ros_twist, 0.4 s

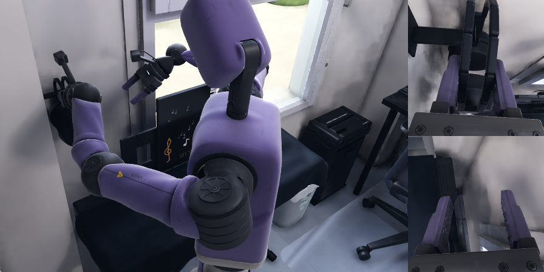R 348 -358 1063, 69 33 -64, 63 -71 31, 49. L 474 -236 1108, 59 -66 -46, -75 -66 0, 30. Camera 39 539 1634, 7 -79 -61, -99 -14 7

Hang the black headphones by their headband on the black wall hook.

right_twist: {linear: {x: 0.000, y: 0.000, z: 0.000}, angular: {x: 0.00, y: 0.00, z: 0.00}}
right_gripper: {position: 0.049}
left_twist: {linear: {x: 0.030, y: 0.026, z: -0.061}, angular: {x: -0.04, y: -0.03, z: 0.12}}
left_gripper: {position: 0.000}
